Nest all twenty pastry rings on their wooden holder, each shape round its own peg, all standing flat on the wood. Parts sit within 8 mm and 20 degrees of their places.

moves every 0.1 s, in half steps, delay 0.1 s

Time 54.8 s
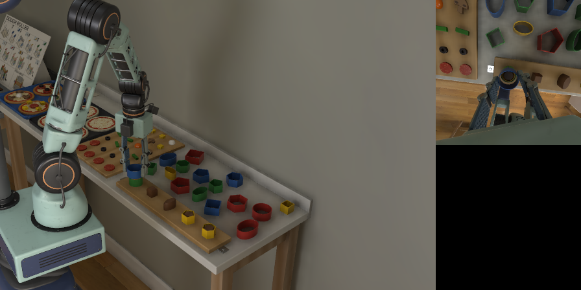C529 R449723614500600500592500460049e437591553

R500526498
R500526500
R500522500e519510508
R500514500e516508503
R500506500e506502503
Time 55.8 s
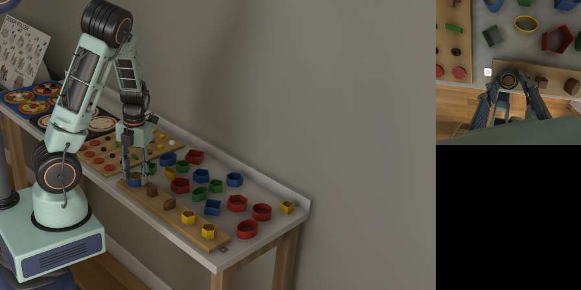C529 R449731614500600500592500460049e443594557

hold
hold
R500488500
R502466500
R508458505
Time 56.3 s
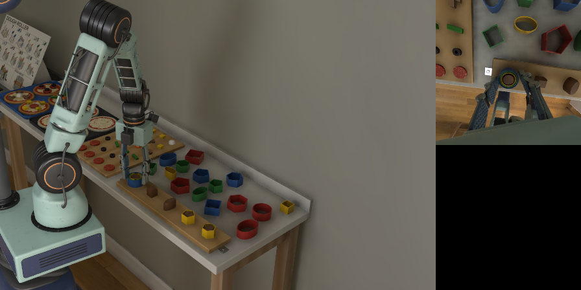C529 R449729614500600500592500460055e442594556

R515466513500498500500
R532478529500494500494
R554486547500494500500
R567492556500494502500
R571498559500492500500
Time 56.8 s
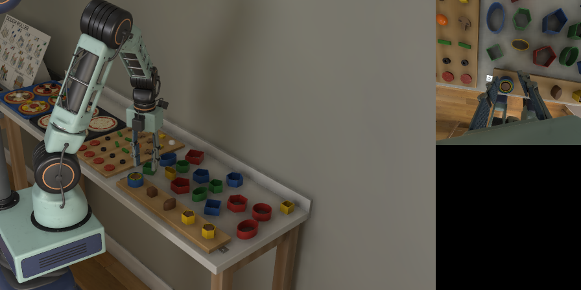C529 R458721621500600500593500463049e443594555

R571500559502492498500
R569502560502492498500
R567506558500492500500e555544533
R565514554500494500500e553548533
R552518545502494498500e540540530
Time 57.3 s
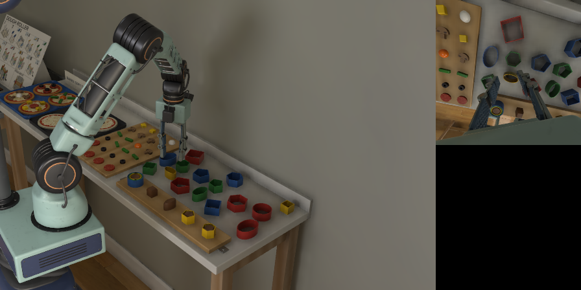C529 R477722637499600499596501470049e459605564

R534518529502494498500
R517514514
R506506505
hold
hold
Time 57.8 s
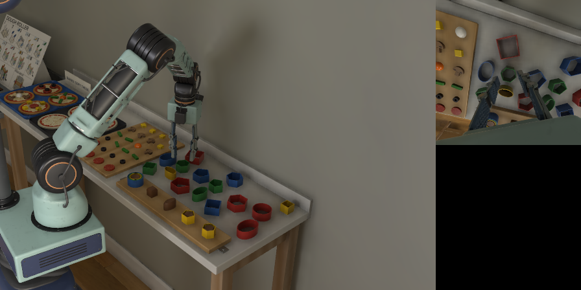C529 R484726643499600500596500473049e466612569

hold
R498514498
R498526498500502500500
R500534500
R500534500
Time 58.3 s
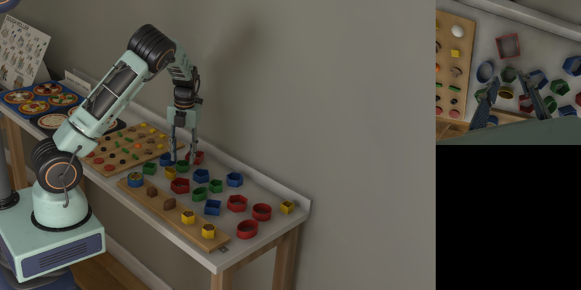C529 R484729643500600500596500473049e467613570

R500526500
R500516500
R500508500
R500504500
hold
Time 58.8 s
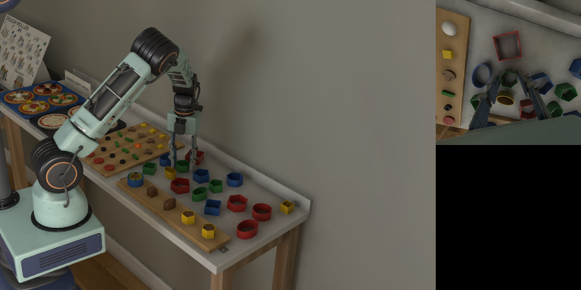C529 R484735643500600500596500473049e468615572

hold
R500500500500500498487
hold
R500500500500500500500
R500500500
hold
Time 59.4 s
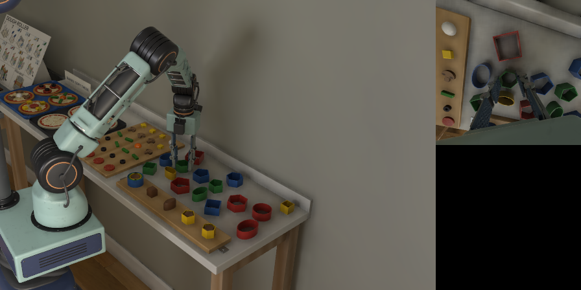C529 R484735643500600500596500473040e468615572

hold
R500500500500500500494
hold
hold
R500476500
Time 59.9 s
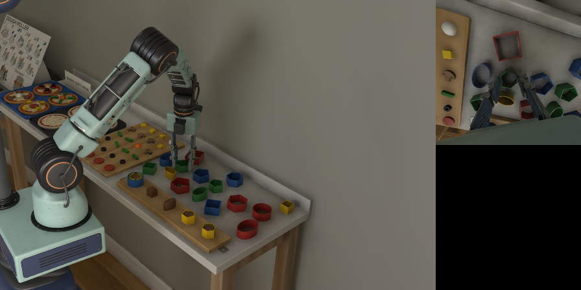C529 R484735643500600500596500473040e468615572

R500454498
R503448484
R509454467
R516458439
R519464417
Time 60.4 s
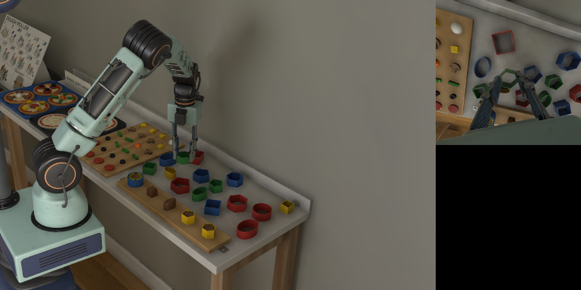C529 R485723638500600501596500473040e464609566

R525470404
R525476404e476470434
R525484404e475474440
R525490404e473476447
R524496408e472480453
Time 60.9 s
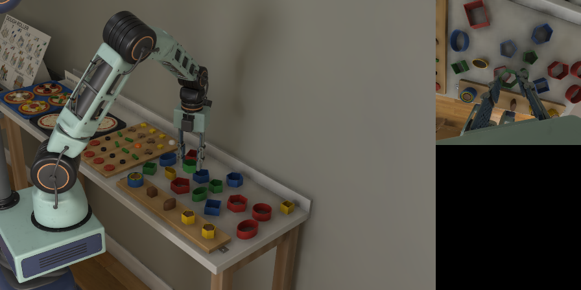C529 R492716611500600501596500472040e457599548

R525500406e472484457
R525500404e472484459
R525500404e471486463
R525500404e473488467
R523500406498502500500e477490470
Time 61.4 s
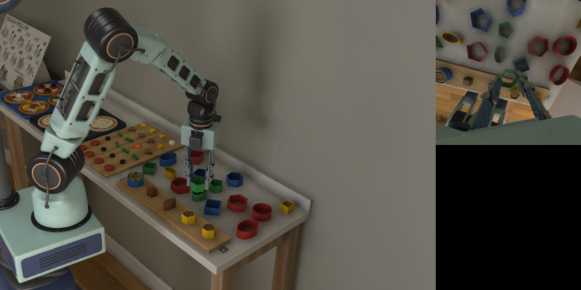C529 R498716585500600501596500473040e449594536

R523500406
R525504406
R524514410
R522524416
R516528439
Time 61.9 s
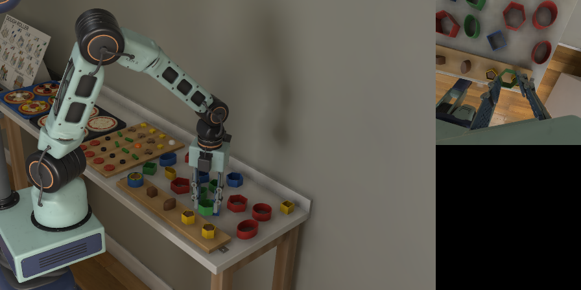C529 R504718559500600501596501472040e444593527

R507524466
R503514488
hold
hold
hold
R498502498
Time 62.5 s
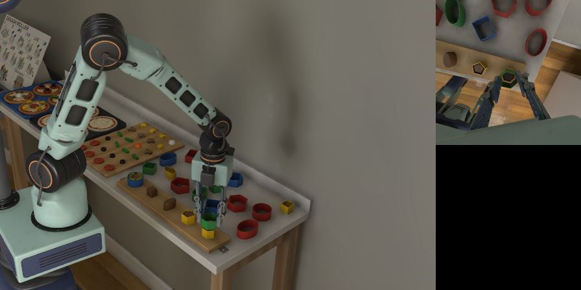C529 R506723553500600500596500472040e447594524

R498508498500502500500
R500516498
R500522500
R500526502
R500528500
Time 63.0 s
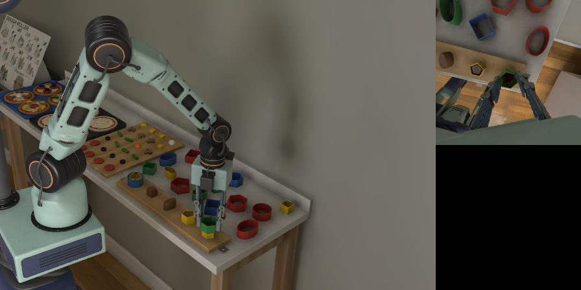C529 R506726552500600500596500471040e449595524

R500522500
R500514500
R500508500
hold
hold
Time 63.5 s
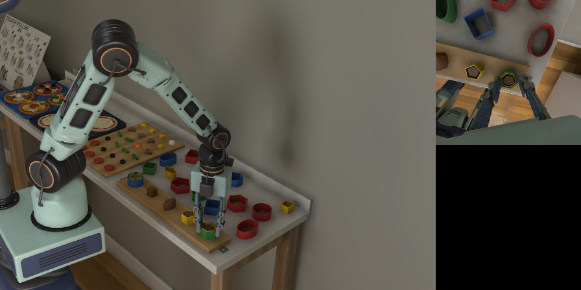C529 R506731552500600500596500471040e453597523

R500502500500500500510
R500502500500500500506
hold
hold
R500488500
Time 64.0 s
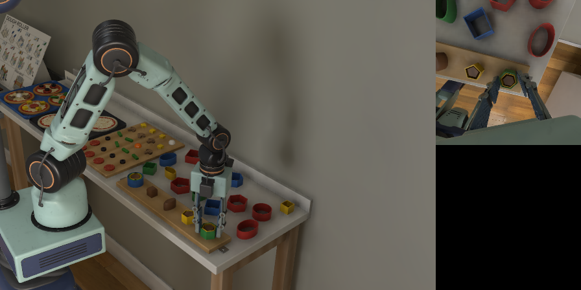C529 R506731552500600500596500471046e453597523

R500466500
R508454505500504500500
R519458512500508500500
R538470525500512500495
R561480540500516500500e544522502
